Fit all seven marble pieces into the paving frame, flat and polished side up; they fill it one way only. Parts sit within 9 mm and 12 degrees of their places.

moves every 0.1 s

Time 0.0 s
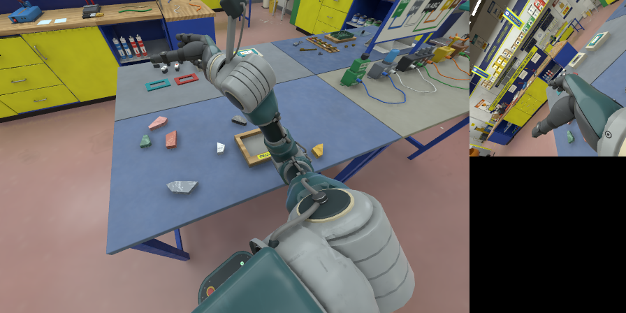C554 R464536351402503521522504598096t515488623i521606624m504606625r487607622l472604602e544607323

R500499498
B502504495
B506516484
B513530468
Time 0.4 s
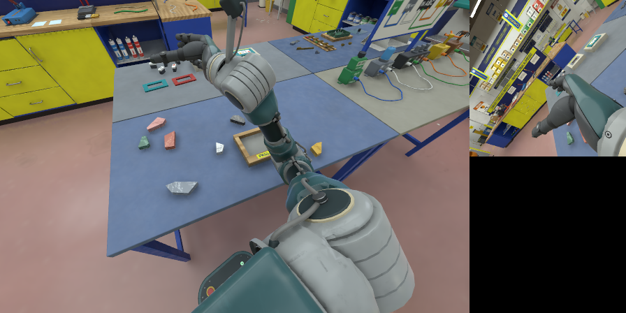C554 R463536351402503521522504598096t515488623i521606624m504606625r487607622l472604602e543607323

B519543455
B523550448
R498500499 B524552446
B522547450
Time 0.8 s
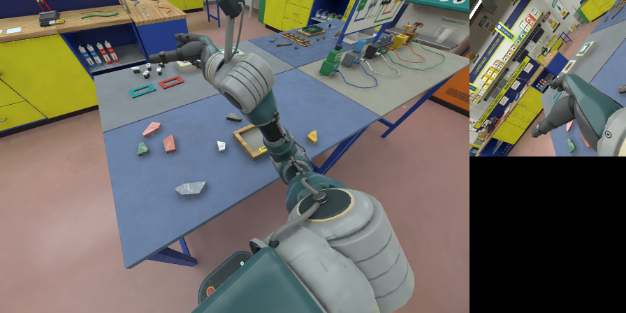C553 R463536351402504521522504598096t515488623i521606624m504606625r487607622l472604602e545607325

B517537460
B510524474
hold
hold
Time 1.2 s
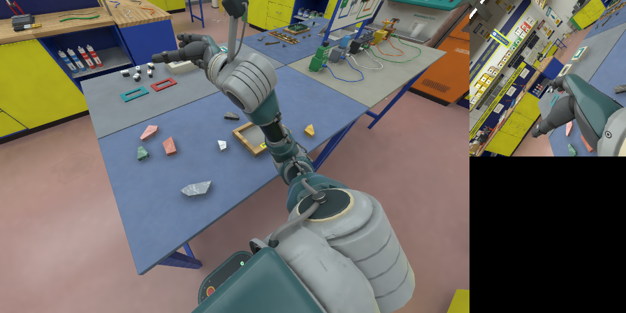C553 R465536351402504522522504598096t515488623i521606624m504606625r487607622l472604602e546607323

hold
hold
hold
hold
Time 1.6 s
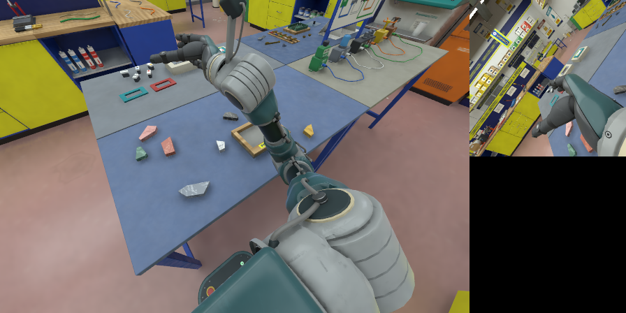C554 R464536351402504521522504598096t515488623i521606624m504606625r487607622l472604602e544607323

hold
hold
hold
Rm500498500
Ri498500500m500481499r500489501l500498501
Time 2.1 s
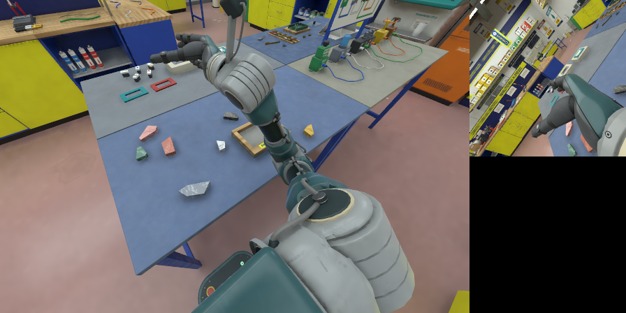C554 R464536351402503521522504598096t515488623i521606624m504606625r487607622l472604602e544607323

Ri496500500m500456485r500458494l502476507
Ri495500500m502445462r502437467l506446496
Rm502459456r503449448l507439468
Ri498500500m502483469r502477457l505462455
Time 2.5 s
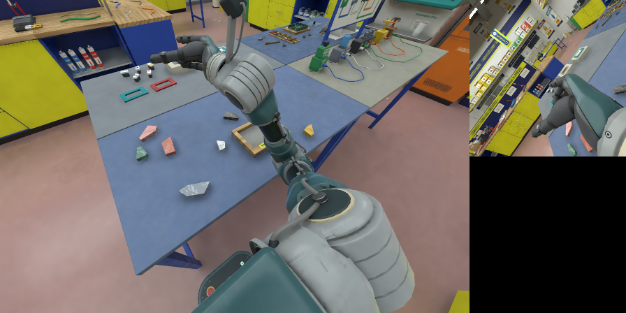C554 R464536351402503522522504598073t515488623i516605624m505548591r489543591l477549597e544607323

Rl501489465
Rm500499494r500500495l500500486
Ri500499500m500500496r500501495l500501494
R496502500500498496500t500506501i500494501m500500497
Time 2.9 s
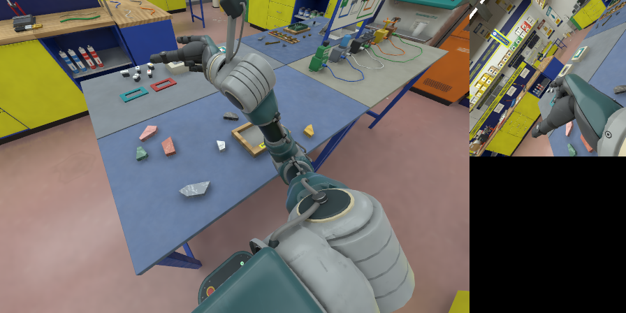C554 R464536351402503522522504598072t515488623i515605624m506544576r490540569l478538562e544607323

R492506503498494491500t500511501i500489501
R486511507498489485500t500512501i500486501
R482516510498486480500t500513500i500486500
R477521512499485477500t500513500i500494500
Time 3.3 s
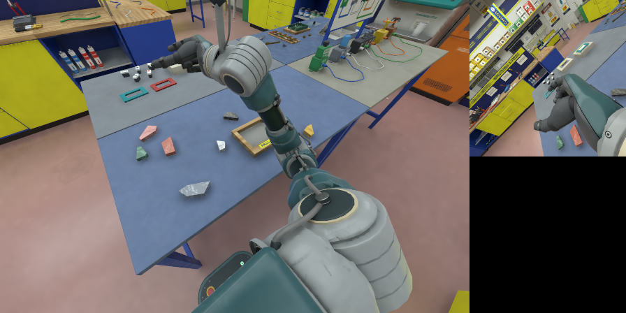C554 R458542354403524508509503600050t515501624i516589625m506544575r490540566l478539560e547600327

R472526514500485476500t500506500i500494500
R468530514501484476500i500498500
R467531515502484476500t500510500i500488500m500500498r500500498l501500498
R468531515504484477500t500503500i500498500m500500499r500500499l501500500
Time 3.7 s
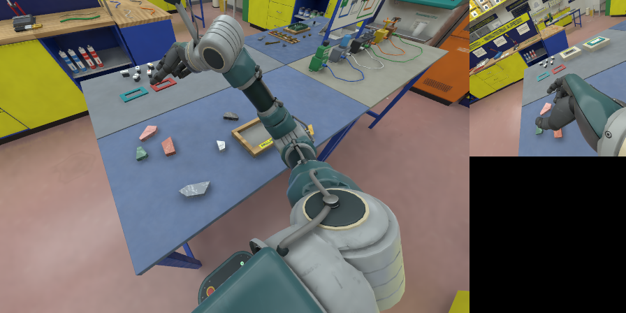C554 R446555360418556487487503599039t515509624i516582625m506544574r490540566l479539560e543591333

R468531514505485477500t500509500i500491500l500500499
R467532513506485477500t500497500i500504500m500500501r500500501l500500501
R466533513508484477500
R467533513510484478500
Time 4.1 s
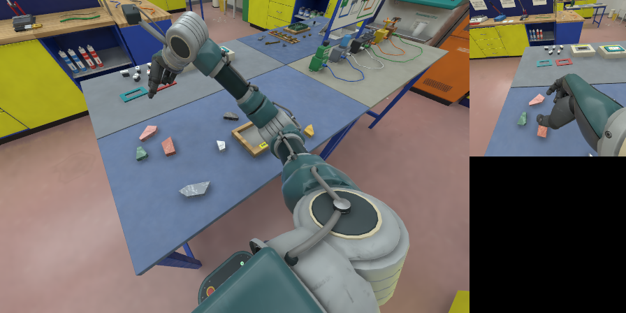C554 R433570366445580477465503594035t515512625i516581625m506544574r490540566l479539560e531584337

R468533512511485479500
R468534511512485479500
R467535511513485480500
R468535511515484481500
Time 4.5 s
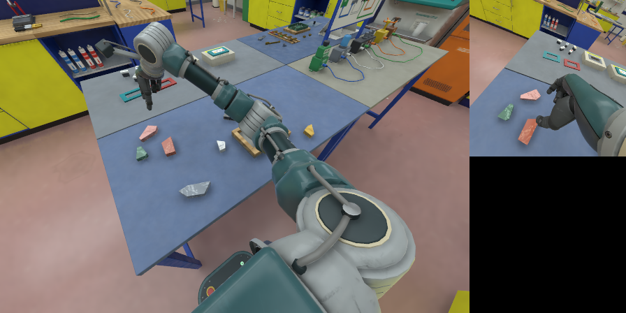C554 R421585372477596482445502584038t515511624i516582625m506544574r490540566l479539560e516578338

R469536510516484481500
R470536509517485482500
R470537508518485484500
R471539508519484485500
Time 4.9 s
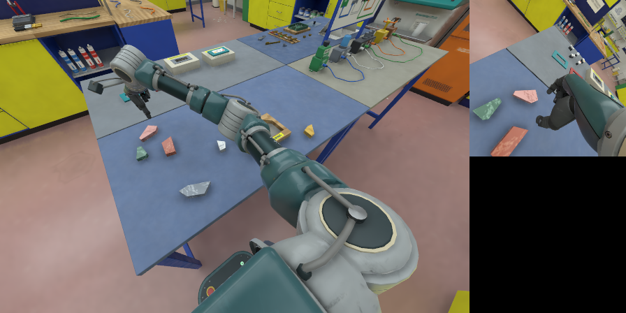C554 R410601378505600503428501569038t515511624i516582625m506544574r490540566l479539560e502575334

R473540507519484485500
R477538505520484486500
R482534502521484488500
R489527499520485490500
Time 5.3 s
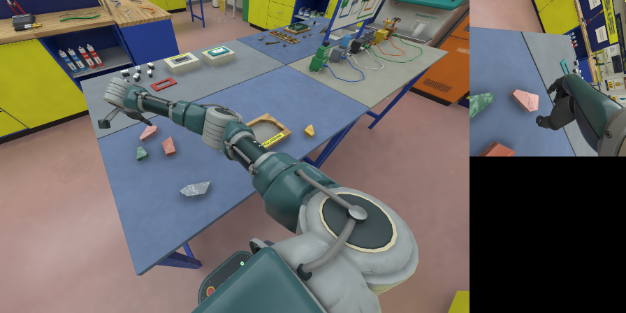C554 R401616382521592533414501551038t515511624i516582625m506544574r490540566l479539560e491577329

R494520497516488493500
R497512497510493496500e500504498
hold
R499500498501499500500
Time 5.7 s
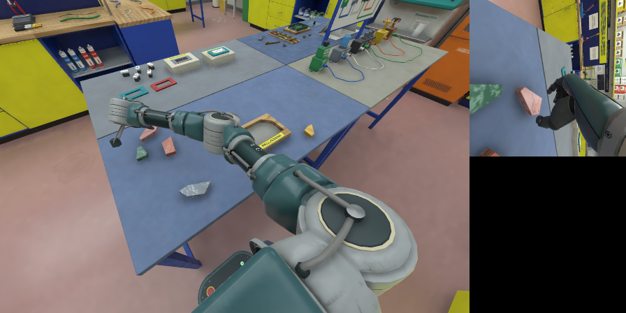C554 R399622382523584550409500541038t515511624i516582625m506544574r490540566l479539560e491579328

hold
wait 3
R501498498
hold
hold
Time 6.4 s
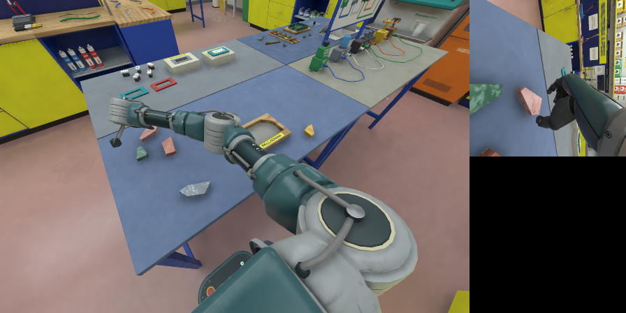C554 R399622382522584550409500541038t515511624i516582625m506544574r490540566l479539560e491579328

R500501498
R500507496
R500514495t500502500i500498500
R500517496t500505500i500495500m500500499r500500499l500500499
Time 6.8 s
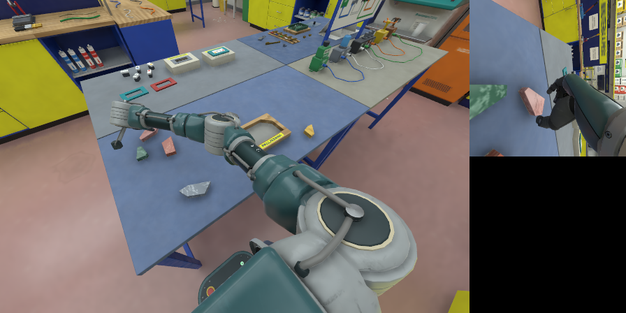C554 R399625381522584550409500541037t515511624i516582625m506544574r490540566l479539560e491580327

R500516497t500503500i500498500m500499500r501500500
R500512498501500500500t500505500i500495500r501500500
R500508498i500495500r500500501l501500500
R501504499t500504500r499500500
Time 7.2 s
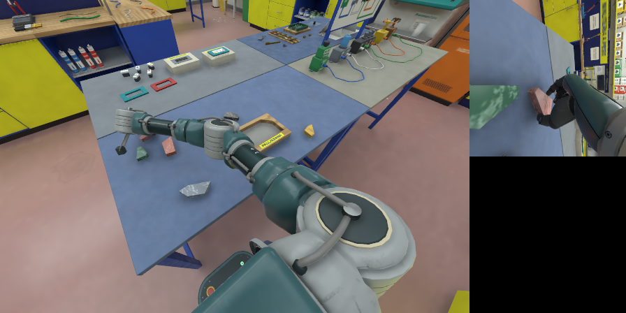C554 R399631381522583550409500541029t515516624i516576625m506543574r491540566l479539559e491583326

Rt500504500i500495500m500501500
Rt500504500i499500500
Rt499504500
Rt500503499i500496499
Rt500507498i501489498m500500498r500500498l500500499
Rt501512497i502484497m500500497r500500497l500500497
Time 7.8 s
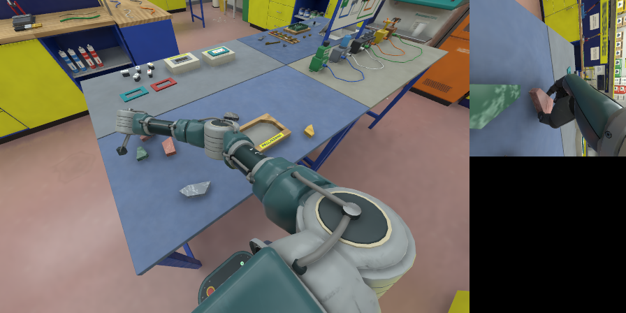C554 R399631381522584550409500541024t515520624i515574625m506544573r490540565l479539559e491583326

Rt501513498m500500497
R500498498t501514498m500500497r500500497l501500497
R503493498500499500500m500500497r500500497
R508487499500497500500i501486497m500500497l501501498
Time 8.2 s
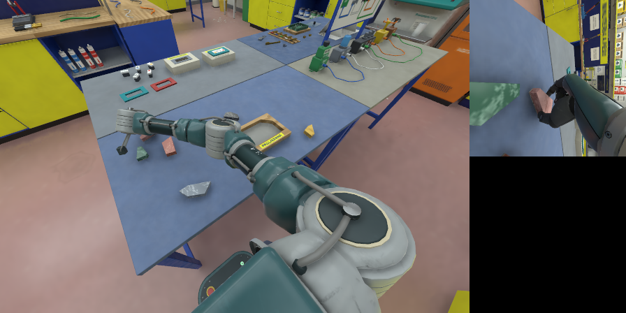C554 R400630381522584550408500540023t516520624i516573625m506544569r490540561l479539555e492583327

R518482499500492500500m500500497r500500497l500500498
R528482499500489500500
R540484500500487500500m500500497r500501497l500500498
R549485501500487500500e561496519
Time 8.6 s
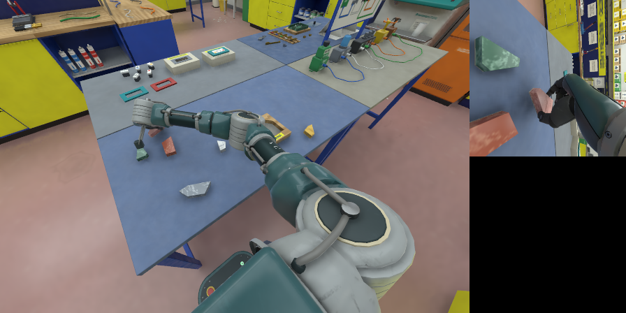C554 R413623382513583554403499524023t516520624i515573625m506544566r490540558l479540553e509583334

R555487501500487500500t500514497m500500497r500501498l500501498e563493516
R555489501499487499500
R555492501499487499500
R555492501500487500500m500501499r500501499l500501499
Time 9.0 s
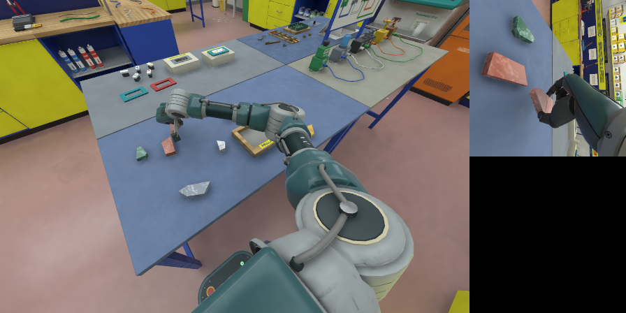C554 R436619383503583555400500506023t516520624i515573625m506544563r490541557l478541551e536580338

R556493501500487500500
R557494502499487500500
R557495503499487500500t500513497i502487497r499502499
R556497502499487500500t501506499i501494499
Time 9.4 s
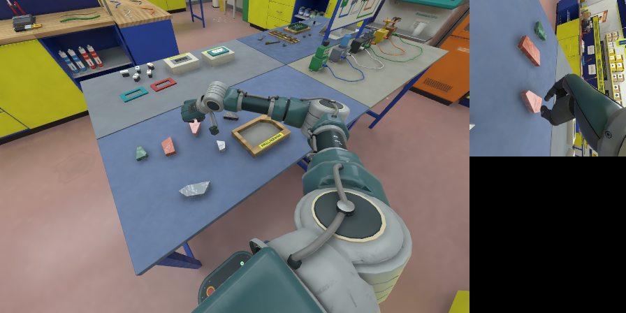C554 R459617384492583555401500486003t516534621i517559622m506545563r490542556l478541551e560574335

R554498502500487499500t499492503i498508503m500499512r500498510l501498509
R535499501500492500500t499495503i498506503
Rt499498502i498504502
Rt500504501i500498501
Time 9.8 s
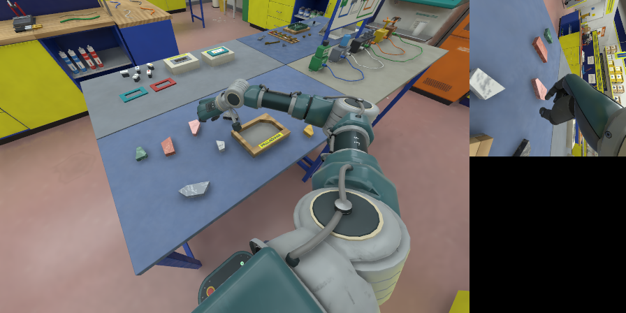C554 R470616385487583554403499477009t515530624i515564625m506544574r490540566l479539559e573570330

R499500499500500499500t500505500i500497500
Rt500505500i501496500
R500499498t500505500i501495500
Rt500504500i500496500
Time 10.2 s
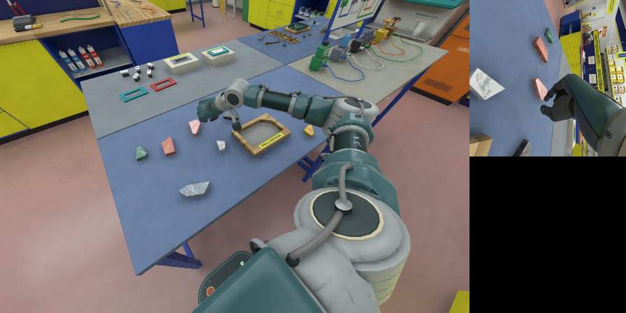C554 R471616385487583554403500477000t515536624i516559625m506544575r490540566l479539560e573570330

Rt500504500i500496500
Rt500504500i500495500
Rt500504500
R499499499t500495500i500503500
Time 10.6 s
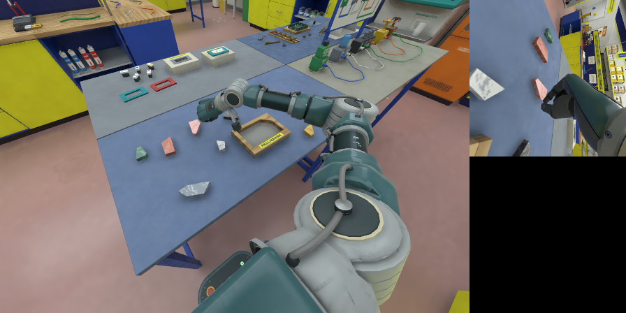C554 R470616385487583554403500477000t515541625i516555626m506544575r490540566l479539560e573570330

R494496501500501500500t500488500i499510500
R487493503t500483500i499515500
R478491505499502500500t500482500i499517500
R473491506498503500500t500482500i500518500
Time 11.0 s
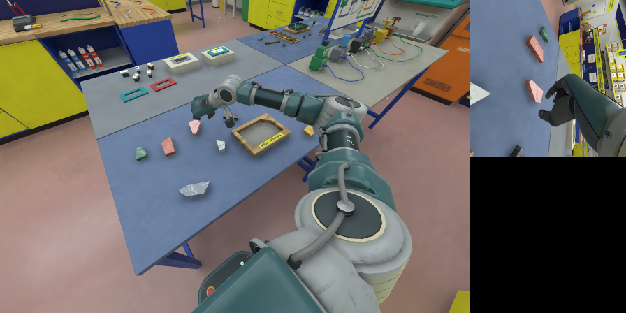C554 R464614387488584553402500479021t515522625i515572626m506544575r490540566l479539560e568571332

R470495508499503500500t500486500i500514500
R471502508499502499500
R476512506499502499500
R483520503499503500500
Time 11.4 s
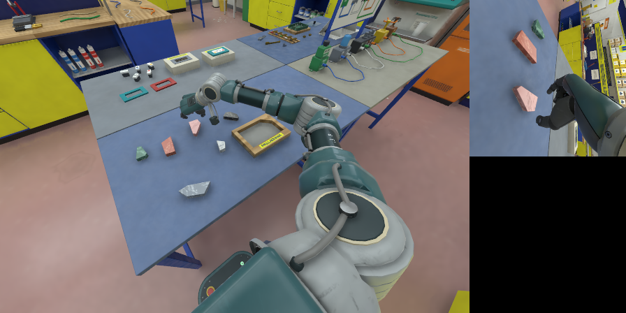C554 R453617390491585551402500483038t515511625i515583626m506544575r490540566l479539560e556574336

R491520501
R497515499500502500500
R499507499
hold
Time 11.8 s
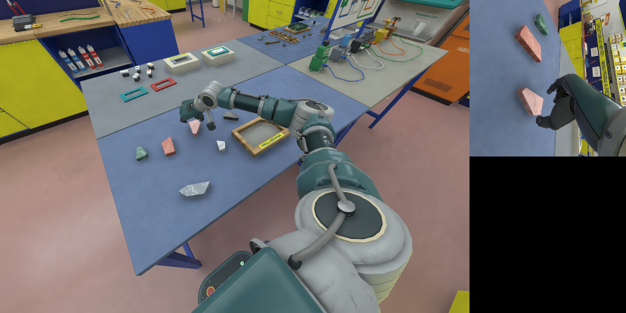C554 R452622391492586551401500485038t515510625i515583626m506544575r490540566l479539560e553577337

hold
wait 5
R499506498
R499514498
R499517498
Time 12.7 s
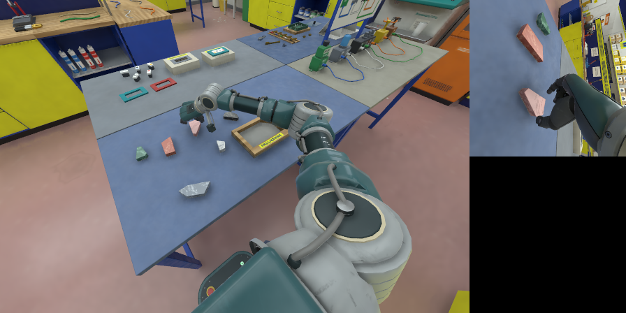C554 R451625391492586551401500485038t515510625i515583626m506544575r490540566l479539560e552578336

R500515498t500503500i500498500
R500511498t500505500i500495500
R500508498t500505500
R500503499t500504500i500495500
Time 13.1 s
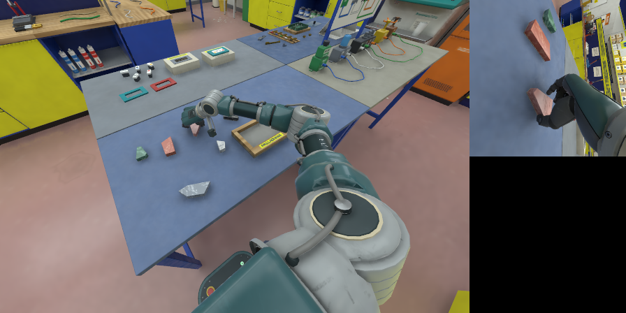C554 R451631391492586551401500485032t515514625i515579626m506544575r490540566l479539560e552580336

R500501498t500504500i500495500
Rt500504500i500495500
Rt500504500i500495500
Rt500504500i500498500
Rt500503499i500496499m500500499
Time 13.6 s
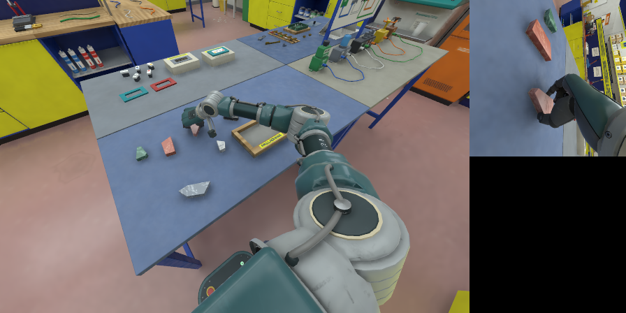C554 R451631390492586551401500485026t515519625i515574625m506544574r490540566l479539560e552580336

Rt500509498i501490498m500500497r500501498l500500498
Rt500514497i501485497r500500497
R500498499m500500497r500500497l501500497
R503493499t501515497i502485497m500500497r500500497
R508487499i502485497m500500497r500500497l501501498
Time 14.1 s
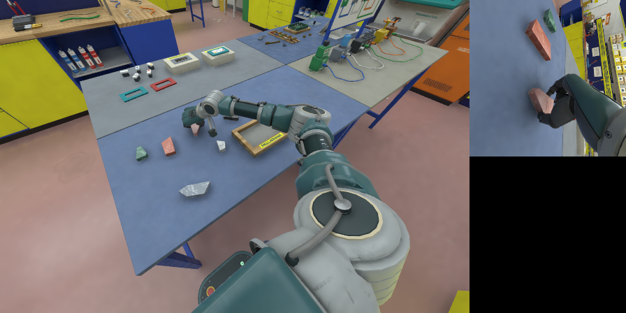C554 R452630390492586551401500485024t515520624i516573625m506544570r490540562l479540556e552580335

R518483498500498500500m500500497r500500497l500500498
R528482497500495500500m500500497r500500497l500500498
R538484498500492500500
R546486498500490500500m500500497r500501497l500501498
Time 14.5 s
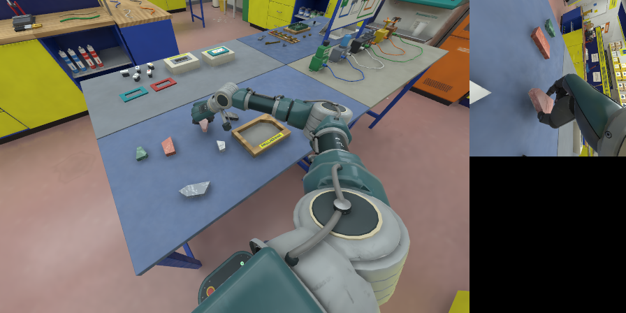C554 R465623390488586550403500477024t516520624i516573625m506544567r490540559l479540554e563575333

R550488498500489500500
R551490497500489500500m500500497l500501498e535484485
R550492497499488500500
R551493498499488499500m500501498r499501499l500501498
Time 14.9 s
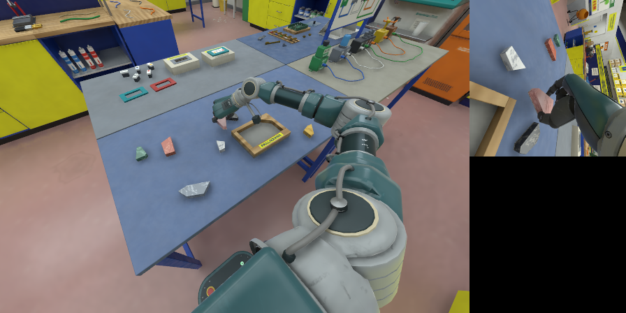C554 R486620389480586547408500461024t516520624i516573625m506544563r490541557l479541552e578569327

R551494498500488499500
R552495498500489500500
R552496497499489500500r500502499
R551496498499489500500
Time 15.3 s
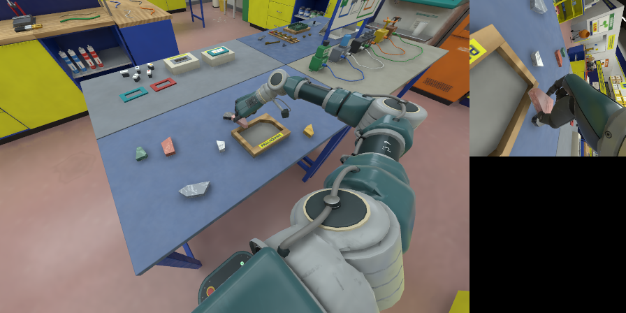C554 R508618389472586543416500446024t516520624i516573625m506545563r490543556l478542551e587564320

R551497498500488500500
R551499498500488499500
R552500498500489499500
R550501497500489499500
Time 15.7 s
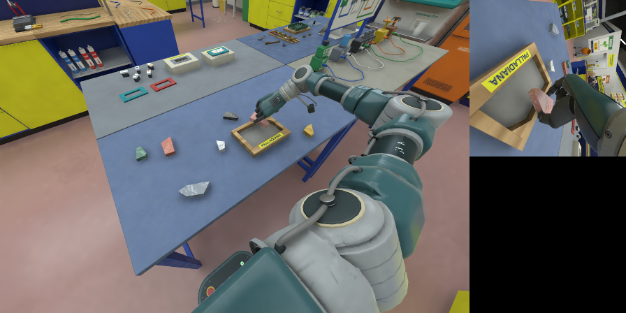C554 R529618389465585539426500433024t516520624i516572625m506545563r490543556l478542550e592560316

R540502497499489500500
R528504498499489500500
R517505499500490499500
R510505498500493499500
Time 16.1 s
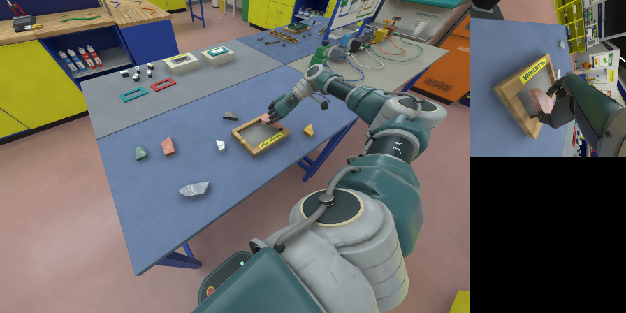C554 R540620388459585533437500422024t516520624i516572625m506545563r490543556l478542550e591561316

R505502498
R502500498500499499500
hold
R499499498
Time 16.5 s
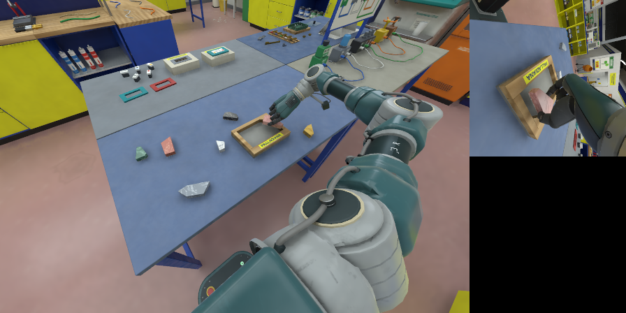C554 R541620388459586532439500421024t516520624i516572625m506545563r490543556l478542550e591562317

hold
hold
R500503498500499502500
R500506498500499503500
R500508498501499500500
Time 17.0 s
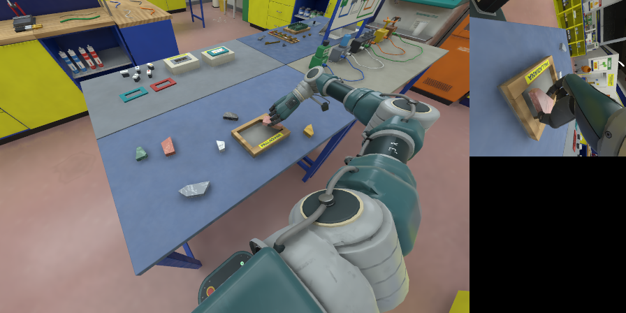C554 R541622388457585531440499420024t516520624i516572625m506545563r490543556l478542550e590563318

R499508498502500497500
R499506498503500493500
R501504498505500489500
R500502498506500487500
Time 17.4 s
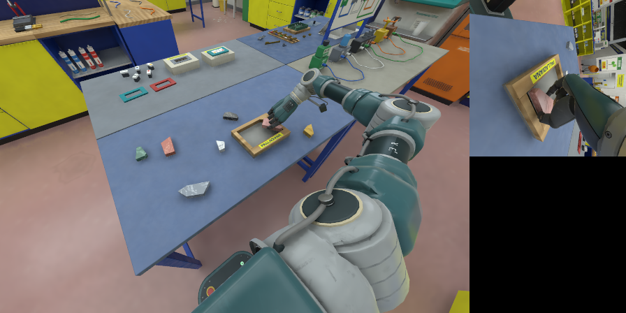C554 R541625388465587535440508420024t516520624i516573625m506545563r490543556l478542550e591562317

R499502498505500489500t501511499i501489498
R499500498503500493500t500504500i500496500
R499499499t500499500i500501500
Rt500499500i500501500
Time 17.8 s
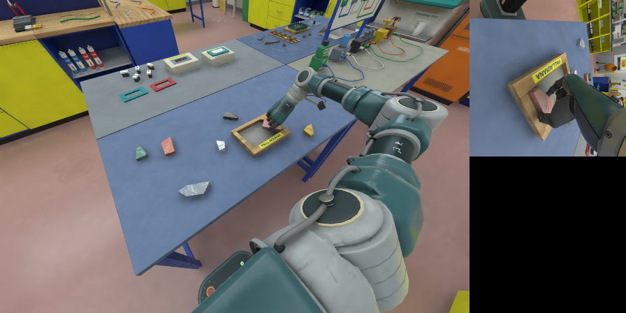C554 R541626388475589539442518421026t516519625i516574626m506545563r490543556l478542550e592561316

Rt500498500i500501500
R500499498t500496500i500504500m500500501r500499501l500500501
Rt500497500m500499505r500498504l500498504
Rm500498507r500499503l500499503
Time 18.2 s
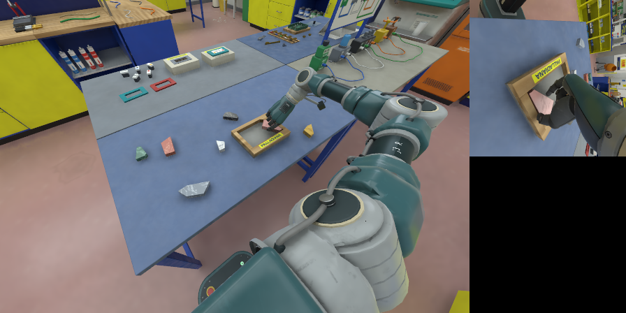C554 R541626389475589539442518421030t516516625i516577626m506545564r490542557l478541552e592561317

Rt499500500m500498508r500498506l501498505
Rm500500506r500499505l501500503
R500499499m500500504r500500504l500500503
R502499501r500500502l500500503
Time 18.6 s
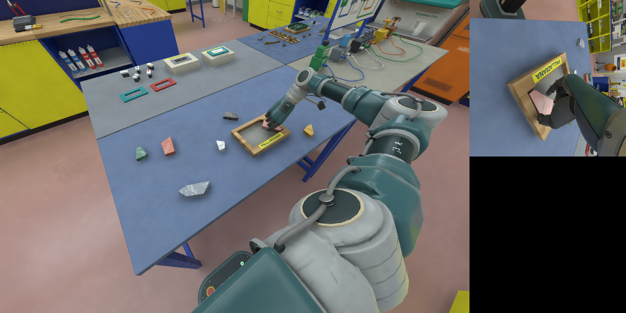C554 R541626389475589539442518421030t515516625i516578626m506543573r490541563l478540557e592561317

R503498502m500500501r500500502l500500502
R502499501
Ri499500500r500500502l501500501
R500499499m500500501
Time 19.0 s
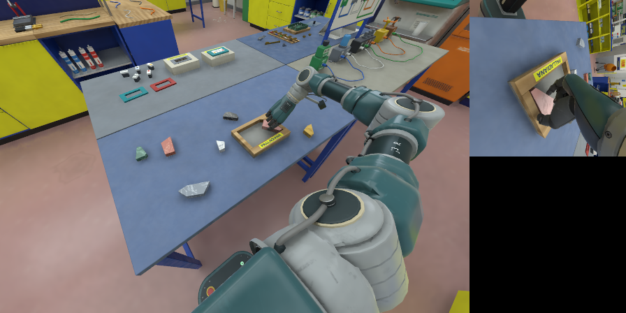C554 R542626390475589539442518421030t515516625i515579626m506543574r490541566l479540559e591561317

Rl500499501
R499498499t500499500i500501500
R499494497
R499488495500501500500
R500485495499507499500t500499500
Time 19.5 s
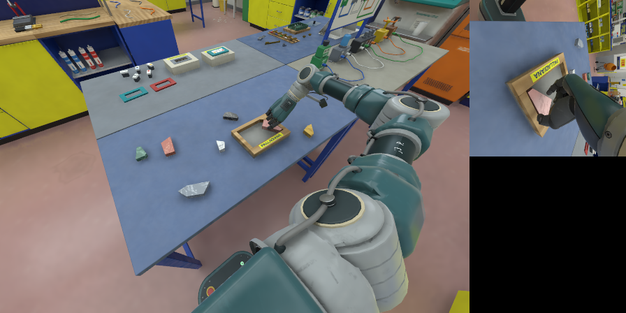C554 R542623389476589539440518422032t515515625i515579626m506543574r490541566l478539560e592560316

R501485497498515498500
R504486499496524497500
R506487500494531497500
R507488500493536498500
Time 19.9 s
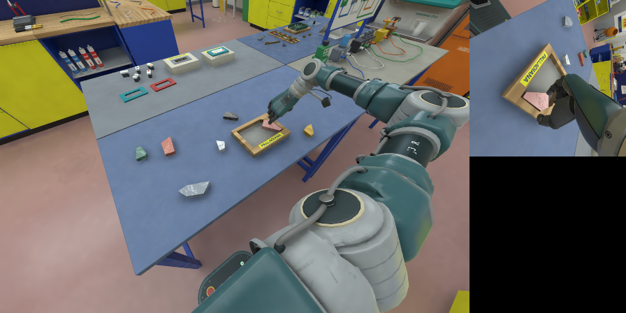C554 R545618389495592538416516448032t515514625i515579626m506543574r490541566l478539560e595555313

R507489498493538498500
R508490497493539499500
R509491497493539500500
R511492498492539502500e508491489
